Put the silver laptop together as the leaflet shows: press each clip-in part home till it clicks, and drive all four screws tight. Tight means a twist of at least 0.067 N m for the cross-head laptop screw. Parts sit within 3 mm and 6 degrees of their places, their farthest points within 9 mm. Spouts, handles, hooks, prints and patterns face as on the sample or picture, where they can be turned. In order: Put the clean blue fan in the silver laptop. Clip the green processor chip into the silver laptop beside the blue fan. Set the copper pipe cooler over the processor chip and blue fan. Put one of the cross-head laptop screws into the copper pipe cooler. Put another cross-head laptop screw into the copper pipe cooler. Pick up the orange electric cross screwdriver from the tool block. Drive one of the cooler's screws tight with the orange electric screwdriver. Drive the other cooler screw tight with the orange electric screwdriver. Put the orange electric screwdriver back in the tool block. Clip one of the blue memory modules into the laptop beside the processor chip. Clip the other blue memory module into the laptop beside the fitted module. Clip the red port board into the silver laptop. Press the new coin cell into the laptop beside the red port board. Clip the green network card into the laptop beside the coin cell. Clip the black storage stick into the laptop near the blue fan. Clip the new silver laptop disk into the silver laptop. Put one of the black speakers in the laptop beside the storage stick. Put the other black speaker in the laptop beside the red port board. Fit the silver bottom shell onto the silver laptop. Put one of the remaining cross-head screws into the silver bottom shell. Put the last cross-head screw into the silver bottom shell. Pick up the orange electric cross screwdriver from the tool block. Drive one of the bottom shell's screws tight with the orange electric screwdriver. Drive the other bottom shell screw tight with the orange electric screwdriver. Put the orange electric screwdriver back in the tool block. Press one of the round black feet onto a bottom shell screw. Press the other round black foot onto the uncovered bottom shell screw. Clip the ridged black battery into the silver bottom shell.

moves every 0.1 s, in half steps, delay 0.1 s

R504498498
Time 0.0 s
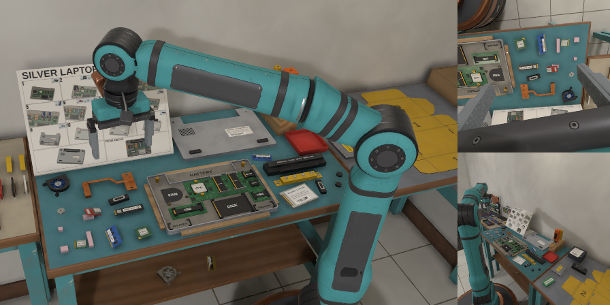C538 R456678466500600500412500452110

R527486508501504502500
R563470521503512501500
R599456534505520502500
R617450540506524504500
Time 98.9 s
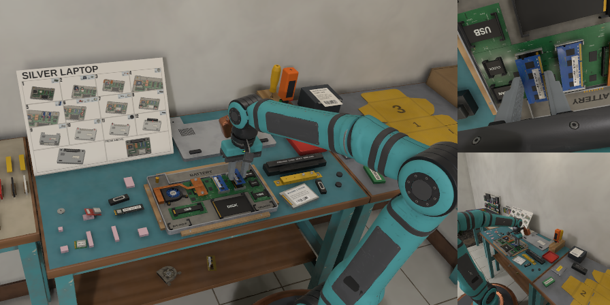C538 R529745527500600500407500464029

hold
hold
hold
R499498498
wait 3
R499510498
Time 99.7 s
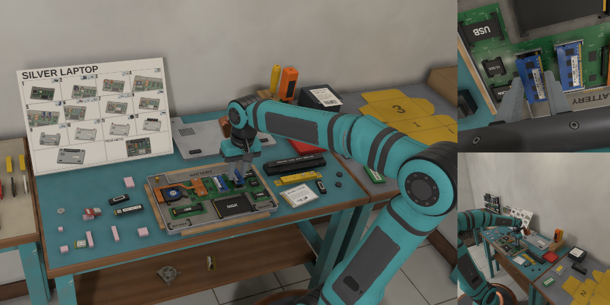C538 R529745527500600500407500464029

R499520498500502500500
R499524498
R501520497
R501522497
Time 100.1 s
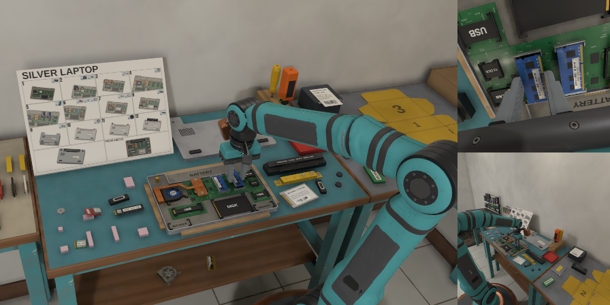C538 R529748527500600500407500464029

R501526497
R501528497
R501526497
R501512497
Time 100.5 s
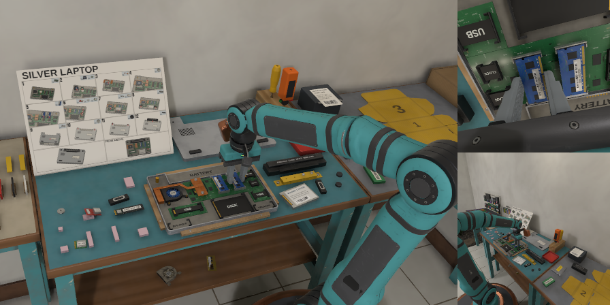C538 R529748527500600500407500464029

R499496498
R499492498
hold
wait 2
R499496498
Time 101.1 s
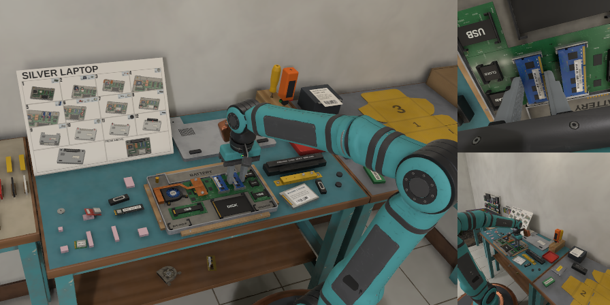C538 R529748527500600500407500464029

R499498498500500500510
R499498498500500500506
R501494497
R502462499
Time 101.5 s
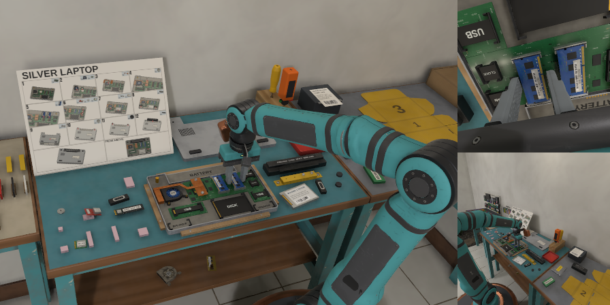C538 R529748527500600500407500464035

R496432495500502500500
R462430481496518500500
R422454465490536498500
R391480453486550497500
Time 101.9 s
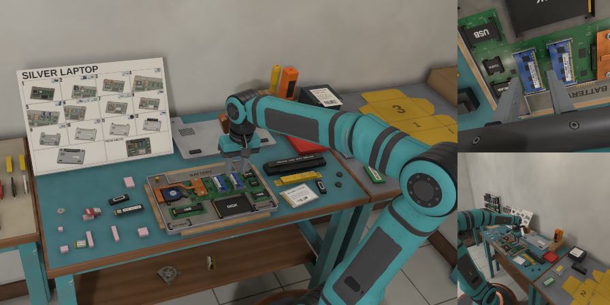C538 R526739525500600499405500469035

R378490447486554497500
R376492444485556500500
R374492444486556502500
R374494444484556503500
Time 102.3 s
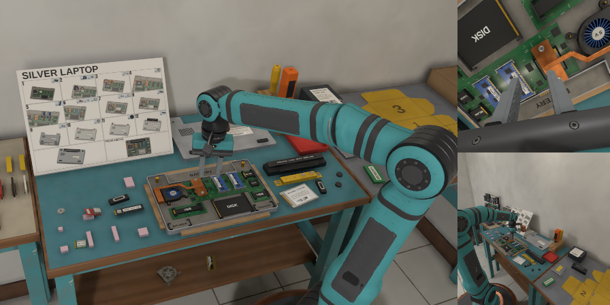C538 R506737517500600491400500500035

R373494447484556504500
R373496445484556504500
R373496445485556506500
R371498446486556508500
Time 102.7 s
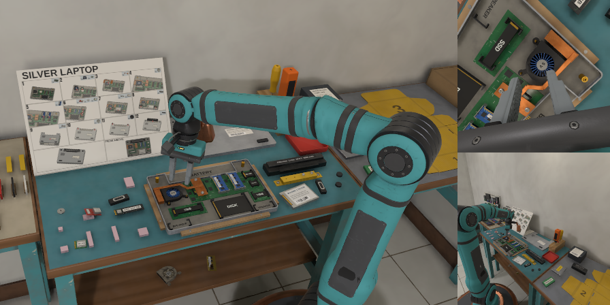C538 R482737507493598483406500535035

R372500448487556510500
R372502450487558510500
R372506450488558512500
R372510450488556512500
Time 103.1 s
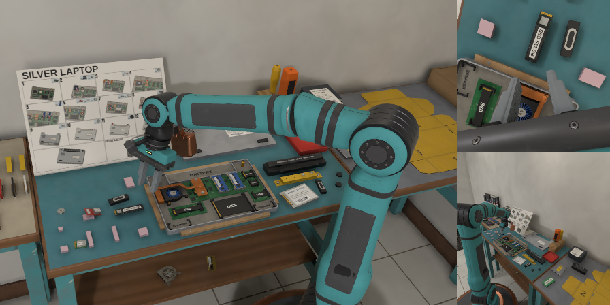C538 R460737499483596480423499564035

R373516452488556514500
R374524453490554513500
R382528457493552514500
R417520468496536510500
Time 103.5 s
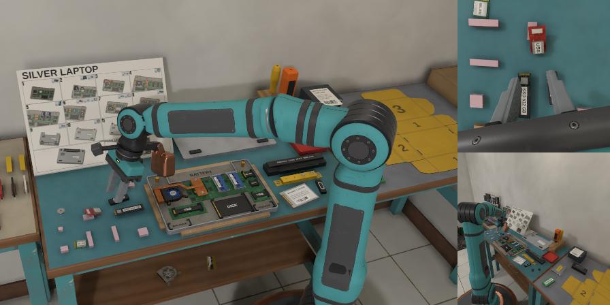C538 R439741491471594482447499585035

R458510483497520508500
hold
hold
hold
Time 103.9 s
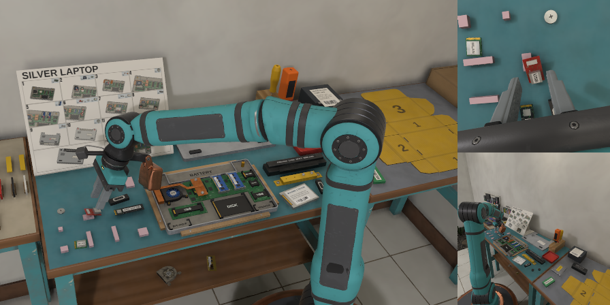C538 R434743489466593484454499589035

R502500499500500500500
R499506498
R492520497499498498500
R489534494
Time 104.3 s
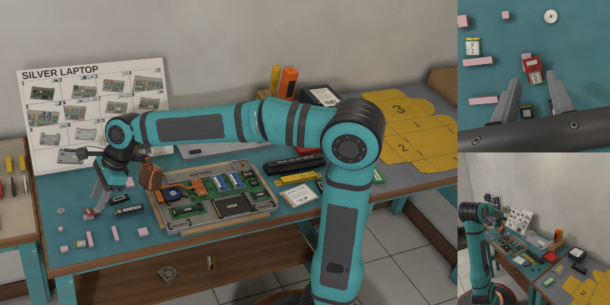C538 R433743489466593484454499589035

R486540493
R490534491498498501500
R493520494
R497510497
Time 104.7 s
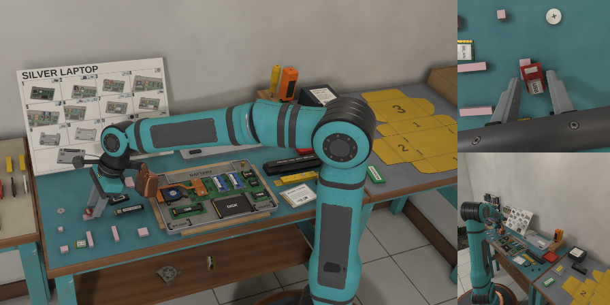C538 R431750488467593483453500588035

hold
hold
R502498499500500500475
hold
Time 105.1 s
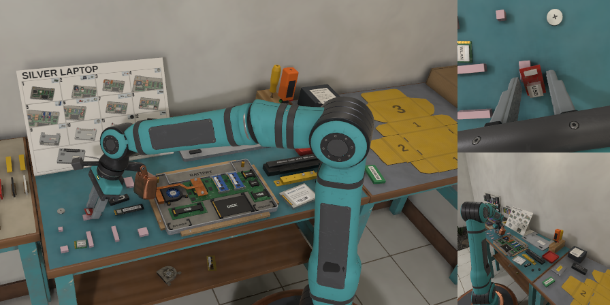C538 R430751488467593482453500588034

hold
hold
R502492499
R502462499
R509430501502500499500
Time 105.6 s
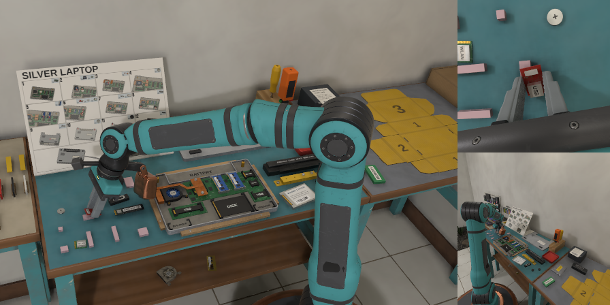C538 R430751488467593482453500588025

R548428510503502497500
R593452519504502494500
R626476527505504491500
R640488532506504489500
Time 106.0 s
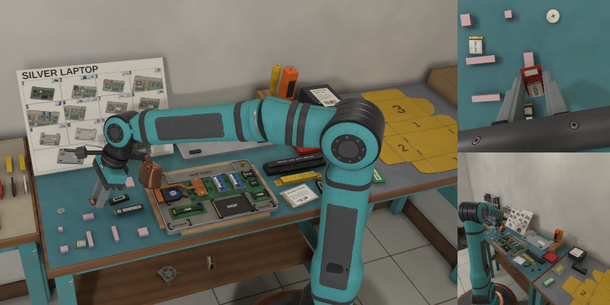C538 R436741489468593484454500589025

R640492532507504486500
R640492534507504486500
R641494531507504486500
R641494531505504487500
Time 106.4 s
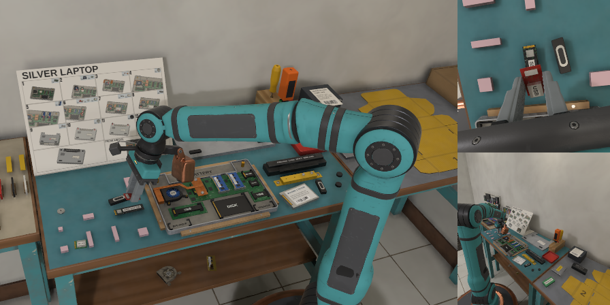C538 R459740495474596487455500590025

R643496531505504487500
R642496533505504487500
R642496533507506486500
R642498533507504486500
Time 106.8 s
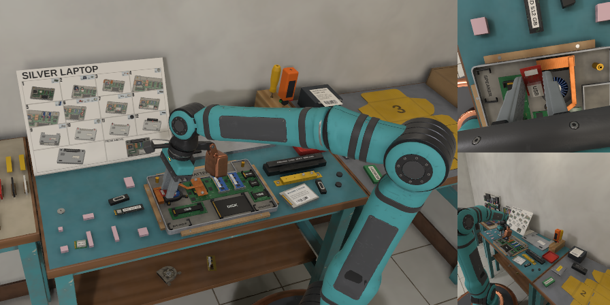C538 R485739501481598491458500591025

R641500531507504486500
R641502531507504486500
R641504531505506487500
R641506531505504487500
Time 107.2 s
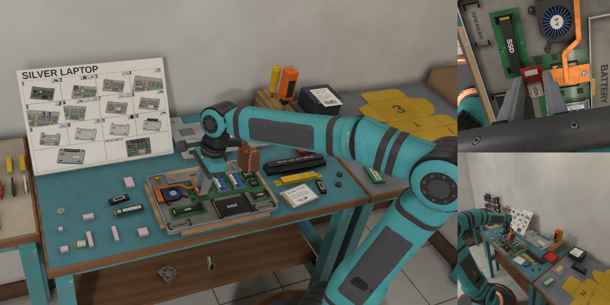C538 R506739505487599494460500592025

R641512531505504485500
R641516531506504484500
R639522530506504484500
R632524529507504486500
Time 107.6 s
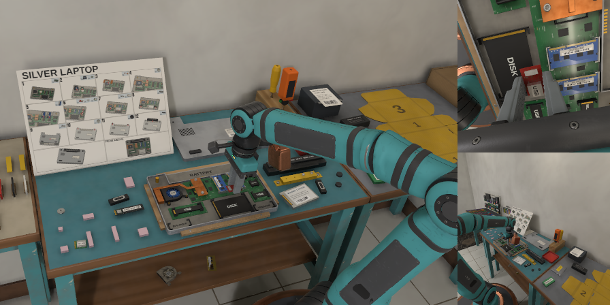C538 R529741511494600497462500593025

R594518521
R552510511
hold
hold
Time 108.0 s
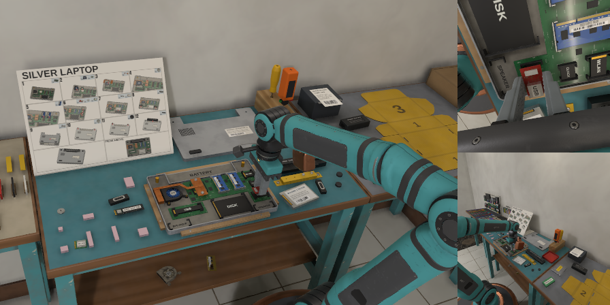C538 R547744514499600500464500593025

hold
R500512500
R502524499500502500500
R502530499
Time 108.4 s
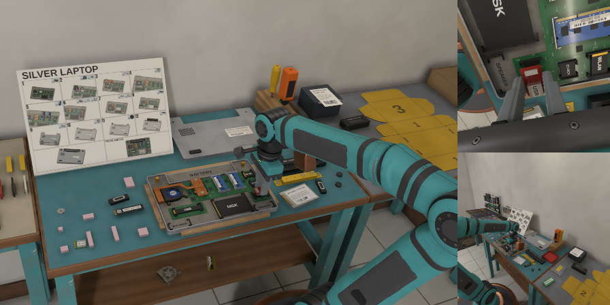C538 R547746515500600500464500593025

R502526499
R500524500
R500526500
R500528500
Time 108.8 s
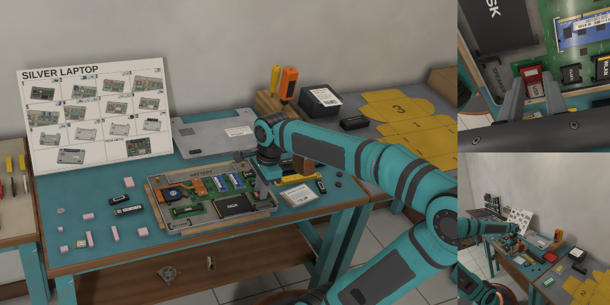C538 R547749515500600500465500594025

R502526499
R502510499
R502496499
R502494499
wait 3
R502496499
R502498499500500500510
R502498499500500500506
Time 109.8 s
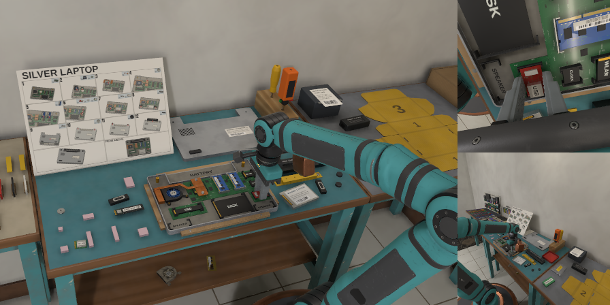C538 R547749515500600500465500593025

hold
hold
R499492498
R499462498
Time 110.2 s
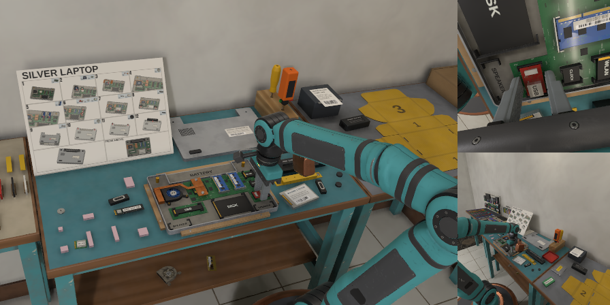C538 R547749515500600500465500594031

R492432497
R457430490
R414454482500502500500
R380480477
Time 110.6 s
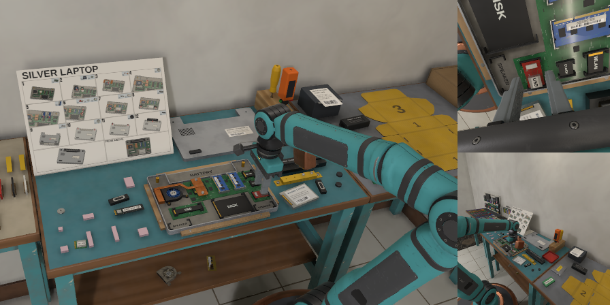C538 R545741514500600500465500594031

R365490474500504500500
R362492471
R361492470498504501500
R361494470
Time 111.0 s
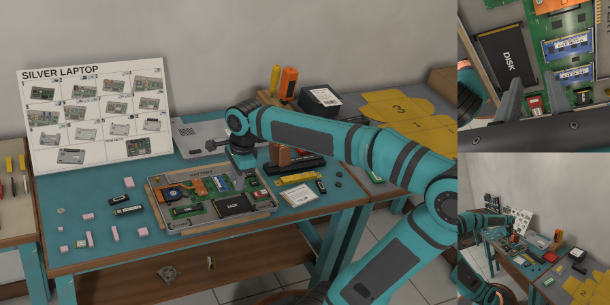C538 R524738511501600501466500594031

R362494471499504503500
R362494471
R362494471499504503500
R362496471
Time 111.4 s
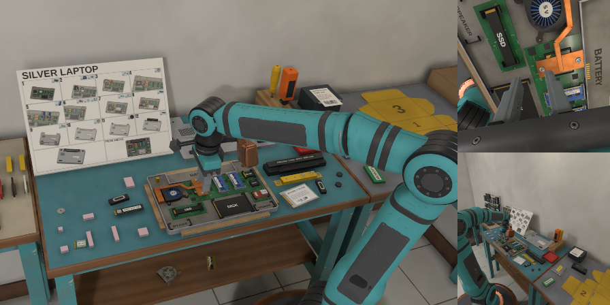C538 R499737506501600501468500595031

R362498471498504501500
R362498471
R362498471501504502500
R363500473501504502500
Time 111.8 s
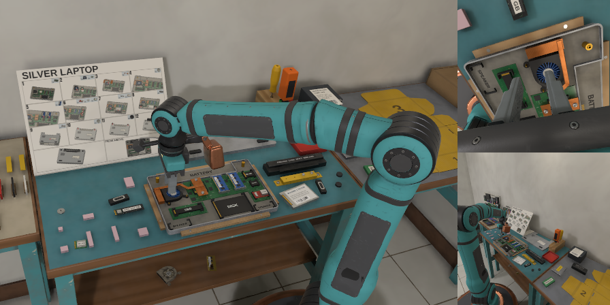C538 R478737502501600500470500595031

R365502473499504503500
R365502473499504503500
R365504473
R365506473500504500500
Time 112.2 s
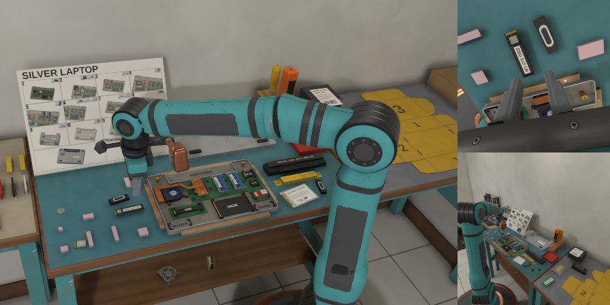C538 R455737497501600500472500596031

R365508473498504501500
R365512473
R365514474499504503500
R367518474
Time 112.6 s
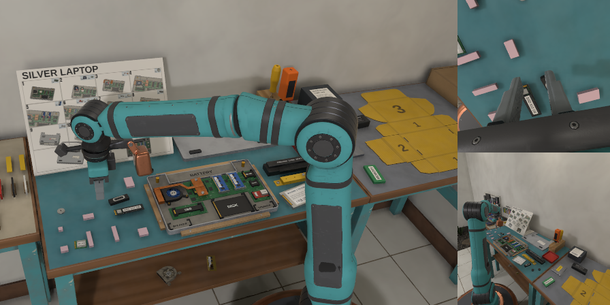C538 R432738493501600500474500597031

R374520475501504502500
R412516481
R454508489
hold
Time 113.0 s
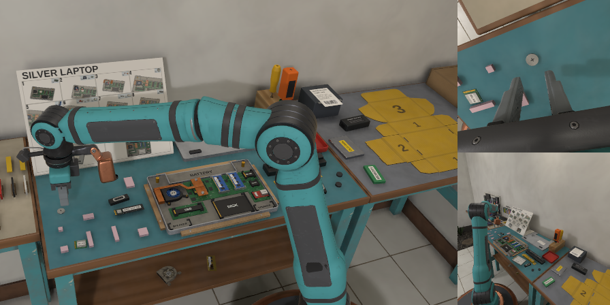C538 R410743489501600500476500597031

hold
hold
hold
R502516499
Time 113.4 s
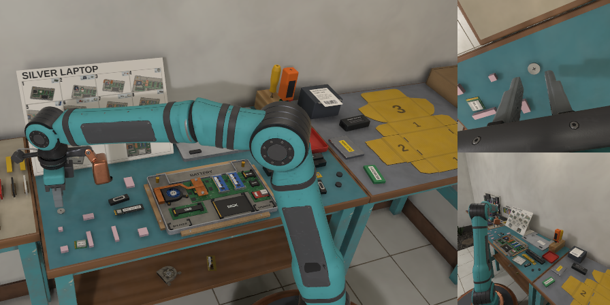C538 R409742489500600500476500597031

R504534498
R504550498
R504550498
R502536499
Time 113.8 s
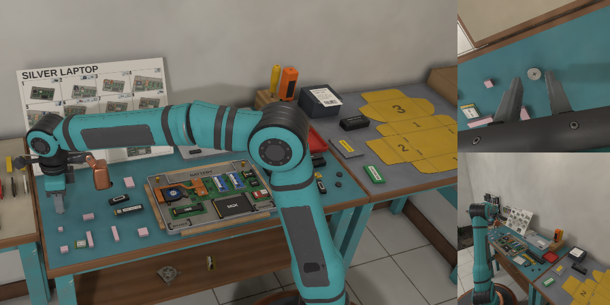C538 R409749489500600500476500597031

R502522499
hold
hold
hold
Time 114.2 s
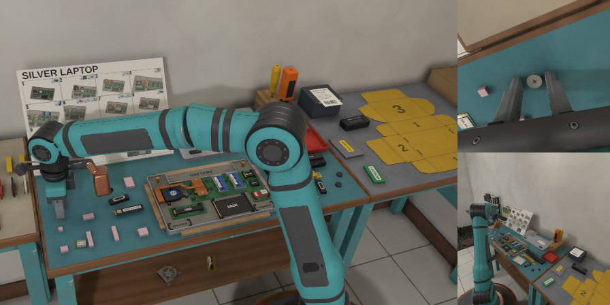C538 R409753489500600500476500597031

R502498499500500500476
hold
hold
hold
R502476499
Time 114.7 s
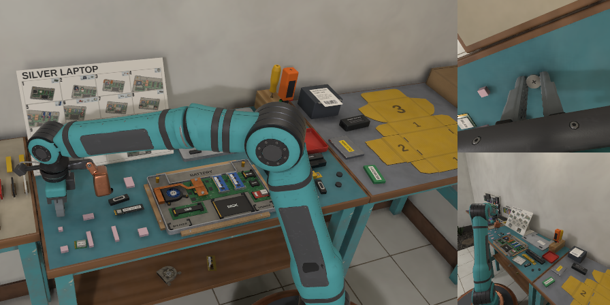C538 R409753489500600500476500597018

R502442499
R526424506
R569436519500498500500
R608464530
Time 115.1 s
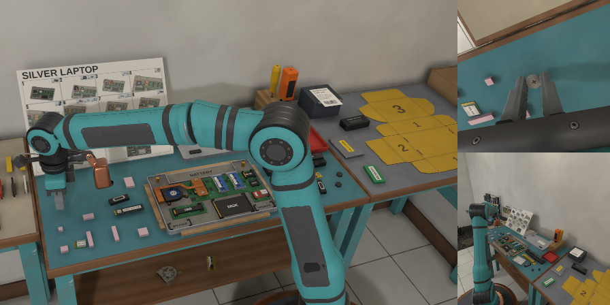C538 R411745489500600500476500597018

R630480536500496500500
R635486536500496500500
R635488536
R635488536500496500500
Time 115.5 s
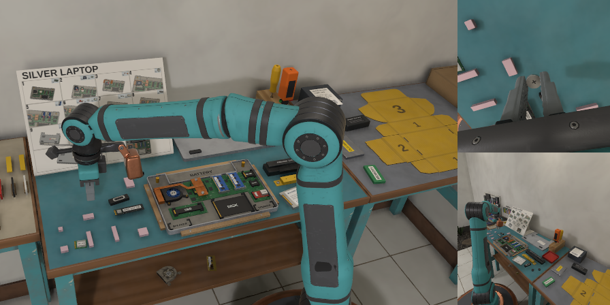C538 R434741496500600500474500597018

R636488538
R635488536502496499500
R636490538
R635492536501496497500
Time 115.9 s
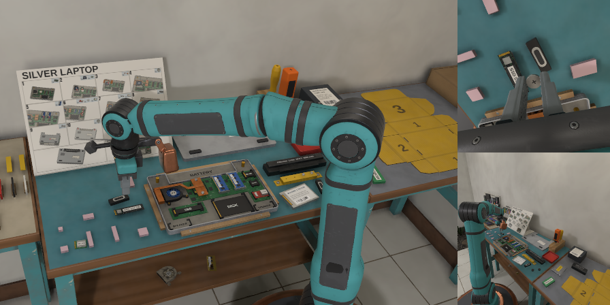C538 R454740501499600500472500596018

R635494536
R635494536499496498500
R636496538
R637496537502496499500
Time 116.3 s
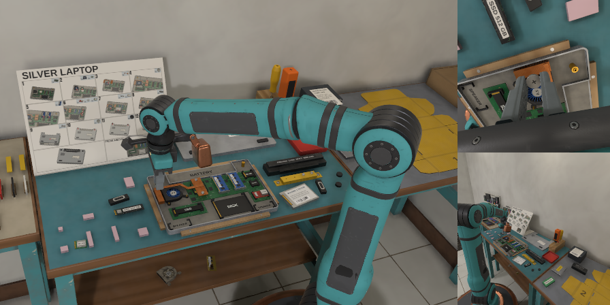C538 R479739508500600499470501595018

R636498538502496499500
R635498536502496499500
R635500536
R635504536502496499500
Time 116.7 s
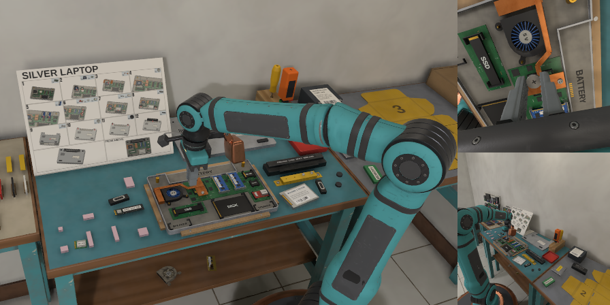C538 R498739514499600499468500595018

R636506538
R634508539501496497500
R634512539
R633516537501496497500
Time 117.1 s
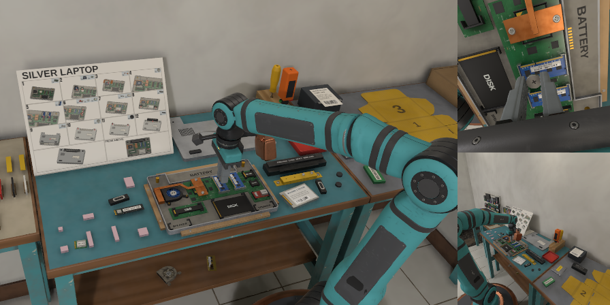C538 R523741521499600499466500594018

R633520537
R610518529
R569512519
hold
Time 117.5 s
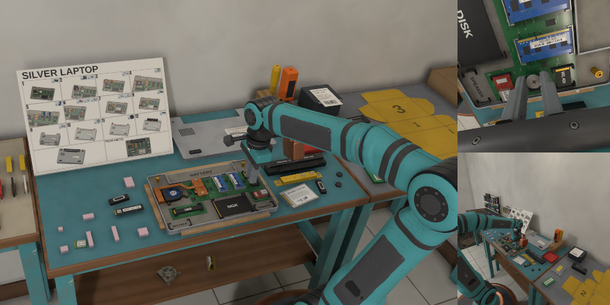C538 R541744525499600500464500593018

hold
hold
hold
R499506498500498500500
R499516498
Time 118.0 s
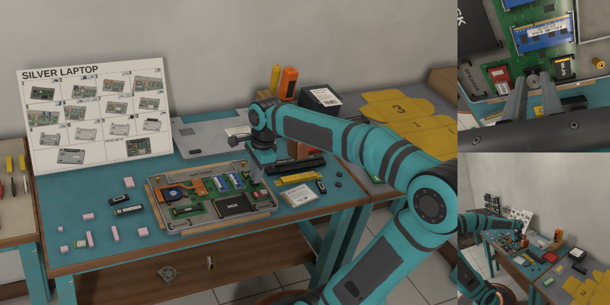C538 R543744526500600500465500594018

R499520498
R500516500
R500508500
hold
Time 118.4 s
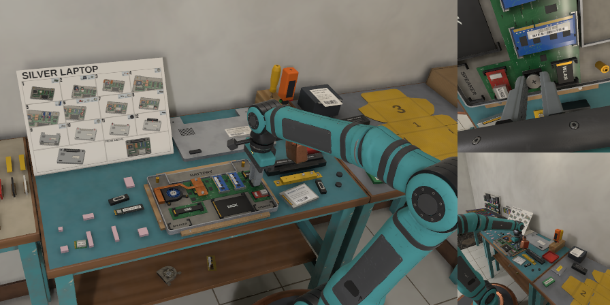C538 R543747526500600500464500593018

hold
R502502499500500500510
R502502499500500500507
hold
